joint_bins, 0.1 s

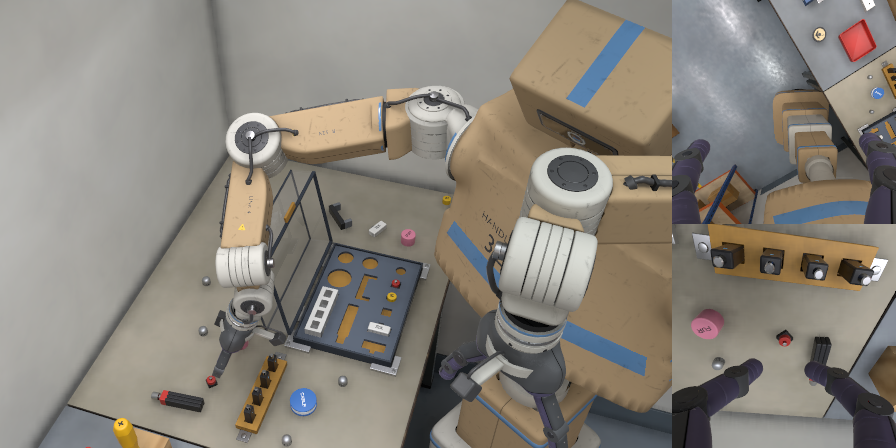R joints 82 45 -114 93 -65 -28 104, 407 -419 102, 20 -28 -94, 82 58 0, 36, tips 0 -27 146, 0 26 147. L joints 160 -8 -146 71 -62 84 -117, 377 142 582, 2 0 -100, 0 -100 0, 126, tips 0 75 146, 0 -74 147. Torso joints 627. Base. Camera 766 337 1275, -46 -53 -71, -75 66 -1

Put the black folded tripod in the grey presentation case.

125 118 129 95 136 141 109 73 128 128 128 128 128 128 128 128 128 128 128 128 128 255 128 128 128 128 128 128 128 128 128 128
